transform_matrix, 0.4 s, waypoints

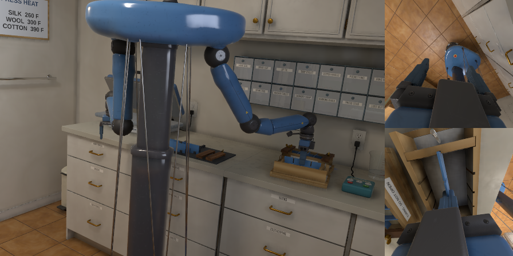R 286 -691 88, 0 0 -100, -95 30 0, 3. L 300 342 92, 0 0 -100, 26 -97 0, 94. Base. Camera -1530 -348 591, 97 13 -21, 15 -99 9
right matrix: -0.301 -0.954 0.003 0.286 -0.954 0.301 -0.001 -0.691 0.000 -0.003 -1.000 0.088; gripper: 0.003
left matrix: 0.966 0.259 -0.001 0.300 0.259 -0.966 -0.001 0.342 -0.001 0.001 -1.000 0.092; gripper: 0.094
base: 0.000 0.000 0.000

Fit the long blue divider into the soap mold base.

right matrix: -0.303 -0.953 0.005 0.286 -0.953 0.303 -0.003 -0.691 0.002 -0.006 -1.000 0.070; gripper: 0.000
left matrix: 0.966 0.259 -0.001 0.300 0.259 -0.966 -0.004 0.343 -0.002 0.004 -1.000 0.091
base: 0.000 0.001 0.000
